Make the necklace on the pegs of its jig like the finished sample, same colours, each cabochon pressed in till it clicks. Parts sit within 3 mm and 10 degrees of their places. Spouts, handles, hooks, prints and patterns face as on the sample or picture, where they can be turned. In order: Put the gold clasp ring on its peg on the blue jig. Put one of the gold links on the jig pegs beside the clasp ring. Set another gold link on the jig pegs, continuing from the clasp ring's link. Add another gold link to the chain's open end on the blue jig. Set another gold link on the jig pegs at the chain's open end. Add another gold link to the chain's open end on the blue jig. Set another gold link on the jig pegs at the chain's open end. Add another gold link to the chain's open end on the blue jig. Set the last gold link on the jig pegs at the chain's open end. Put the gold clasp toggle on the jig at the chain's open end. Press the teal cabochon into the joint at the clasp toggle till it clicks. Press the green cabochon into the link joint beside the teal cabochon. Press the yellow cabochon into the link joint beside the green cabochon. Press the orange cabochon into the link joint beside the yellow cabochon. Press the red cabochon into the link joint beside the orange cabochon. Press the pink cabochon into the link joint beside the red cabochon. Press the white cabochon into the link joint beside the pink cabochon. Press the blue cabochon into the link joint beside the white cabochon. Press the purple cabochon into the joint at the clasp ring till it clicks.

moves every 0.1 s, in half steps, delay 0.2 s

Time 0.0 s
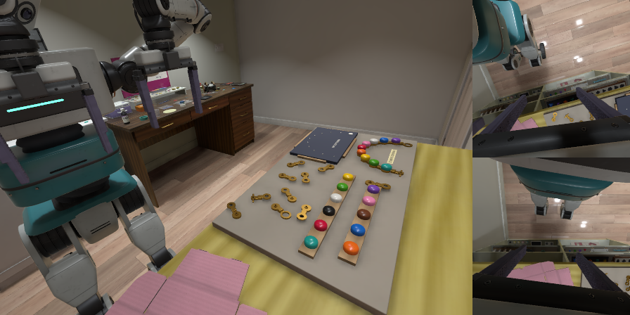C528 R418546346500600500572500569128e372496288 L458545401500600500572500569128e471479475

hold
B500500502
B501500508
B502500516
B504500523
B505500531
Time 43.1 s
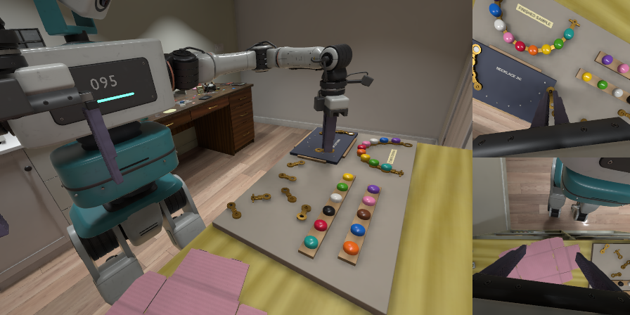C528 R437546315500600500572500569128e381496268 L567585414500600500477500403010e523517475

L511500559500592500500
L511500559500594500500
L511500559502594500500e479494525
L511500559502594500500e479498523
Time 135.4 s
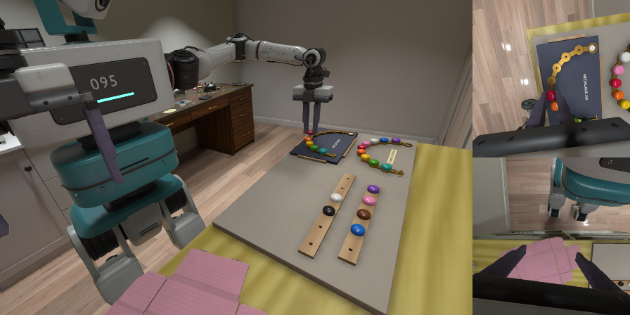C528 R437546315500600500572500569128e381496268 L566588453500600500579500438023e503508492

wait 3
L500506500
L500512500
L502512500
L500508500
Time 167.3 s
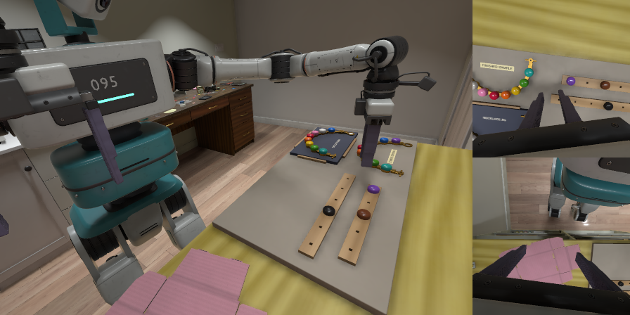C528 R437546315500600500572500569128e381496268 L582584377500600501459501409038e538526435

L499516480
L500512496
hold
L500502500
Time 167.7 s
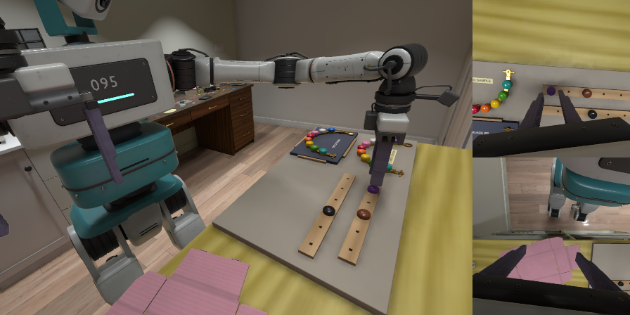C528 R437546315500600500572500569128e381496268 L581587367499600500457500410038e539527429

hold
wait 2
L502510500
L502520498
L500526498500502500500
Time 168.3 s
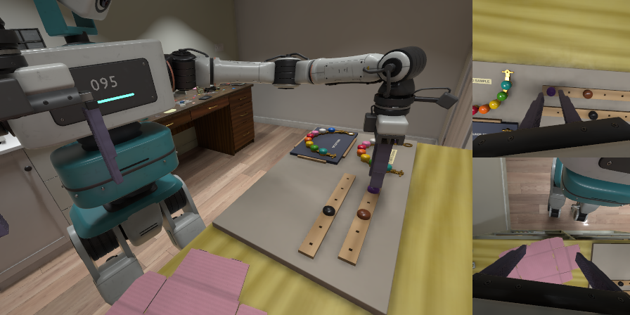C528 R437546315500600500572500569128e381496268 L581588367500600500457500410038e539527429

L500528500
L500522500
L500514498500500500462
hold
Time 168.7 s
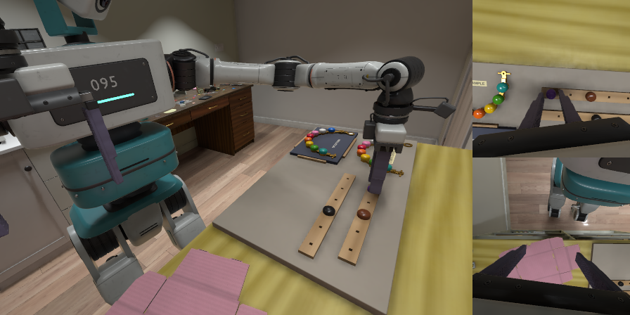C528 R437546315500600500572500569128e381496268 L581593367500600500456500410038e538529429

hold
hold
hold
hold
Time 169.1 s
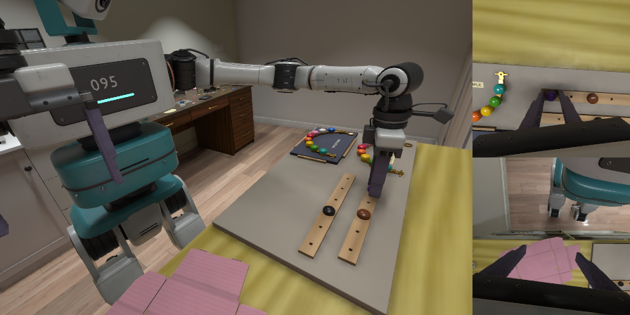C528 R437546315500600500572500569128e381496268 L581594367500600500456500410025e538530429

L500498500
L500488500
L500476500
L500464502
L502454506
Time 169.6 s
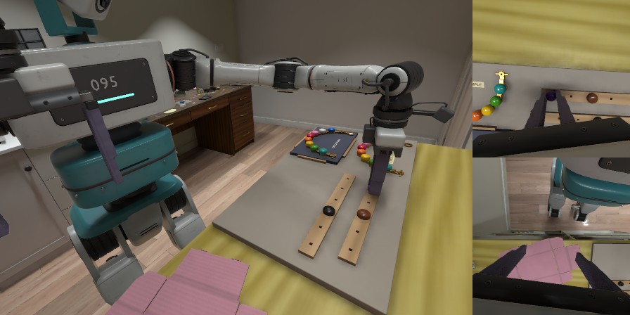C528 R437546315500600500572500569128e381496268 L581593367500600500456500410024e538529429

L505460520
L508470541
L514484571
L520496597
